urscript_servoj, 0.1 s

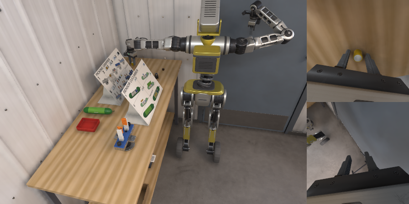R joints 112 76 -70 124 -78 115 -19, 336 -332 1182, 27 -10 -96, 89 -36 29, 40. L joints 48 84 -68 54 -81 72 -64, 312 680 863, -1 0 -100, 53 85 -1, 45. Torso joints 437. Base. Camera -1430 10 1883, 74 21 -63, 22 -97 -7
servoj([1.9493, 1.3267, -1.2208, 2.1607, -1.3594, 2.0040, -0.3344]) # right
rq_move(162) # right
servoj([0.8358, 1.4598, -1.1915, 0.9340, -1.4217, 1.2519, -1.1197]) # left
rq_move(150) # left
set_torso([0.437])
set_base([0.000, 0.000, 0.0000])

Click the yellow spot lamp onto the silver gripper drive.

servoj([0.8288, 1.4538, -1.1945, 0.9283, -1.4182, 1.2409, -1.1216]) # left
